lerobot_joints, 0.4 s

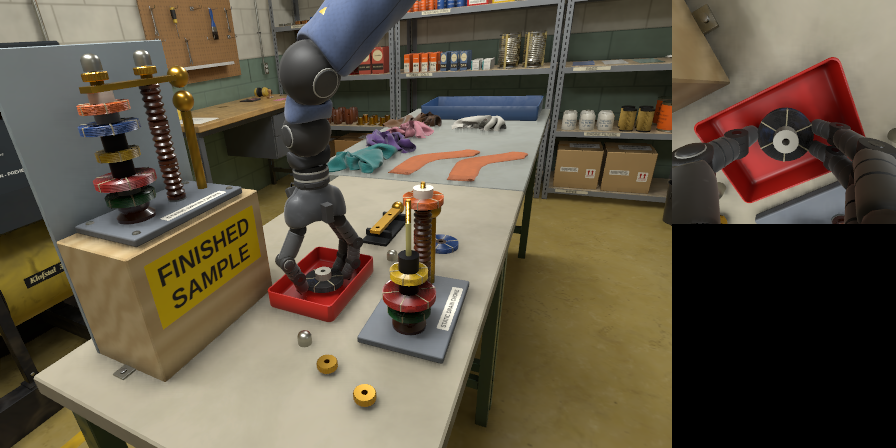R joints -42 130 5 104 -42 18 -88, 669 -620 911, 0 -1 -100, -79 -61 1, 65, tips 0 -44 176, 15 43 178, -15 43 178. Torso joints 704. Base. Camera 560 31 1306, 11 -91 -41, -99 -8 -8
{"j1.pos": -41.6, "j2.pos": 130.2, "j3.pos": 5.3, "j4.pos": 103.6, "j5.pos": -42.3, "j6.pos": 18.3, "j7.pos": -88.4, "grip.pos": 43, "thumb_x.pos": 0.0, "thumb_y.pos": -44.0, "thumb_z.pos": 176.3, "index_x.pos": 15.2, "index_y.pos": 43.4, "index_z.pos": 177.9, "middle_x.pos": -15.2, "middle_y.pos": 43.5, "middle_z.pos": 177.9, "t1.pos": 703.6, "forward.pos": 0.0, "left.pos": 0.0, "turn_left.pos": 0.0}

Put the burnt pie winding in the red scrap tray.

{"j1.pos": -41.9, "j2.pos": 130.1, "j3.pos": 5.4, "j4.pos": 103.6, "j5.pos": -42.0, "j6.pos": 18.0, "j7.pos": -88.3, "grip.pos": 33, "thumb_x.pos": 0.0, "thumb_y.pos": -29.3, "thumb_z.pos": 173.4, "index_x.pos": 15.2, "index_y.pos": 31.7, "index_z.pos": 176.0, "middle_x.pos": -15.2, "middle_y.pos": 31.7, "middle_z.pos": 176.0, "t1.pos": 703.7, "forward.pos": 0.0, "left.pos": 0.0, "turn_left.pos": 0.0}
